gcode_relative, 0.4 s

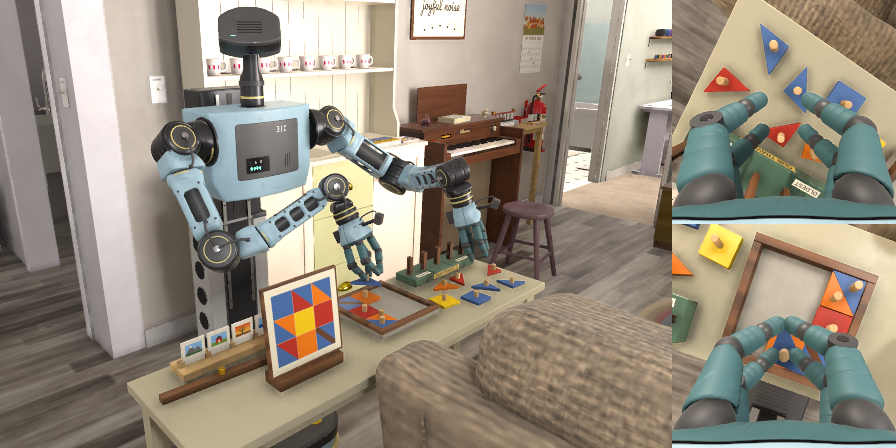R 437 62 875, 44 16 -88, 33 -94 -1, 0, tips 19 -6 131, 19 7 131, -19 12 131, -19 -12 132. L 533 366 874, 31 18 -93, 50 -87 0, 31, tips 19 24 131, 19 -23 131, -19 -23 131, -19 23 131. Base. Camera 1298 -841 1407, -70 64 -31, 68 74 0

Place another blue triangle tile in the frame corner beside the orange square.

T1 G91 G1 X-8.3 Y47.4 Z-11.8 A-0.3 B-0.3 C0.7 S0.0
T2 G91 G1 X0.0 Y0.0 Z0.0 A0.0 B0.0 C0.0 S30.4
